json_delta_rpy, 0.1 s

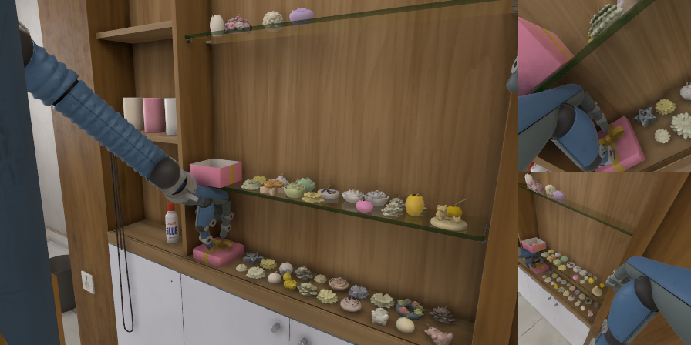R 648 -272 531, -6 25 -97, 97 26 0, 154, tips 26 -17 196, 37 167 198, 7 168 200, -22 168 194. L 882 471 73, 20 10 -97, -98 -7 -21, 19, tips 26 -43 198, 35 -106 200, 5 -70 120, -18 -65 106. Camera 116 -226 509, 80 56 -22, 57 -82 0

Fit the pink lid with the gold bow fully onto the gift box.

{"right": {"position": {"x": 0.0, "y": 0.1, "z": 0.0}}, "left": {"position": {"x": 3.9, "y": 0.1, "z": -2.2}}}
